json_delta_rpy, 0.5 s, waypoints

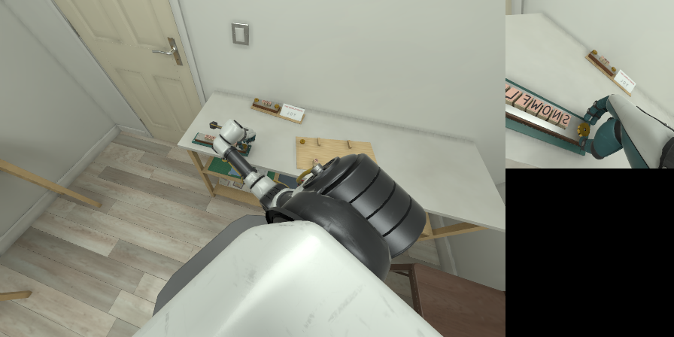R 471 -387 50, -1 0 -100, 38 -92 0, 29, tips 14 25 124, 24 69 126, 6 69 125, -10 42 60, -22 40 55. Base. Head -43 58. Camera 44 -50 708, 38 -35 -85, -68 -73 0

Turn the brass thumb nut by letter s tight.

{"arm": {"position": {"x": 0.4, "y": -0.3, "z": -0.2}, "rotation": {"roll": 0.2, "pitch": -0.4, "yaw": 65.5}, "grip": 0.31, "thumb": {"thumb_x": 0.2, "thumb_y": 0.3, "thumb_z": 0.0}, "index": {"index_x": 0.0, "index_y": -0.7, "index_z": 0.0}, "middle": {"middle_x": 0.0, "middle_y": 0.5, "middle_z": 0.0}, "ring": {"ring_x": 0.1, "ring_y": -1.6, "ring_z": 5.7}, "little": {"little_x": 0.8, "little_y": -1.1, "little_z": 4.6}}}
